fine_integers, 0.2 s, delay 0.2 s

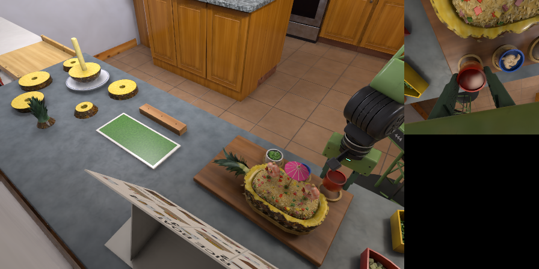R 672 185 74, 1 0 -100, 65 -76 0, 51. Base. Camera 1097 539 650, -12 -72 -69, -99 17 -1
67235,18472,7350,29409,10972,99,5061,0,0,0

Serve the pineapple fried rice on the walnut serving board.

67018,18750,5732,29467,10993,60,4095,-2,2,1
